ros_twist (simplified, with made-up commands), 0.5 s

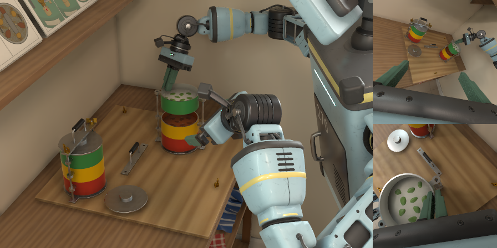R 466 -528 210, 34 33 -88, 66 -75 -2, 5. L 390 71 438, 33 -77 -55, -71 -59 38, 110. Base. Camera 505 1104 1074, -5 -85 -53, -100 6 0

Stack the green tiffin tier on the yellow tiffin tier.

right_twist: {linear: {x: 0.000, y: 0.000, z: -0.018}, angular: {x: 0.00, y: 0.00, z: 0.00}}
right_gripper: {position: 0.000}
left_twist: {linear: {x: 0.000, y: 0.000, z: 0.000}, angular: {x: 0.00, y: 0.00, z: 0.00}}
left_gripper: {position: 0.110}
cmd_vel: {linear: {x: 0.000, y: 0.000}, angular: {z: 0.000}}
